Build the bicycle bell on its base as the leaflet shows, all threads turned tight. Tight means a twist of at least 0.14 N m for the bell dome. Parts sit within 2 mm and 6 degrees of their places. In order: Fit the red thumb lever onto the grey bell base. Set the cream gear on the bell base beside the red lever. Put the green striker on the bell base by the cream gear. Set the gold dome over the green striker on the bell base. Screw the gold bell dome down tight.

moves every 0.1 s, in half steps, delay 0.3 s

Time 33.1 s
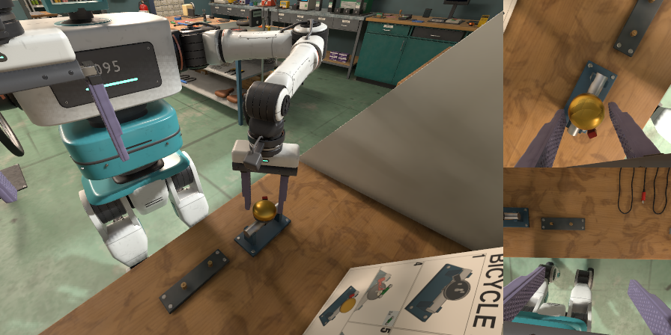C539 R437553315500600500421500438128e368498289 L508606346500600500401500515066e537531415

L446508524501492504500
L464508546500492503500e505500517
L484510563503490503500e513496542
L508510566503490503500
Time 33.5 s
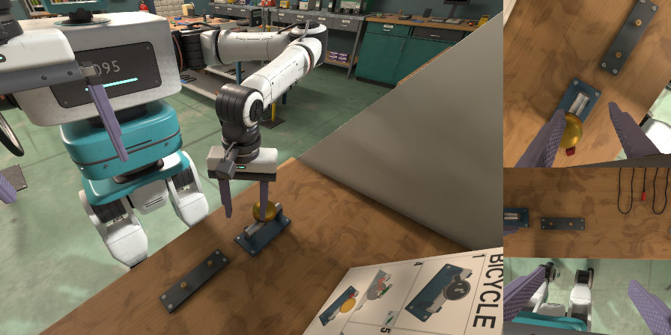C539 R437553315500600500421500438128e368498289 L496606340501600499400502510067e535530405

L530510551503490506500
L548510532504490504500
L556510503504490502500
L551510476504490502500
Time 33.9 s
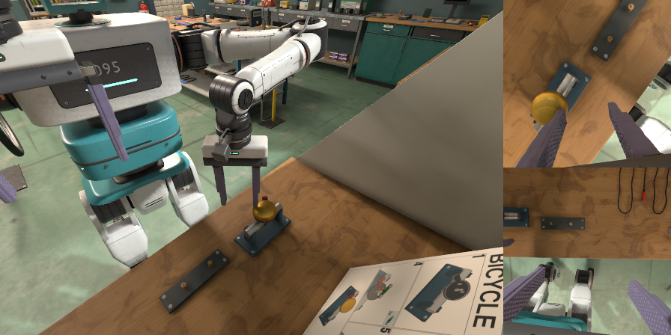C539 R437553315500600500421500438128e368499289 L495605352501600498400501503065e537529415

L532510449501490501500
L510510437501492501500
L486510440501492501500
L463510453500492503500
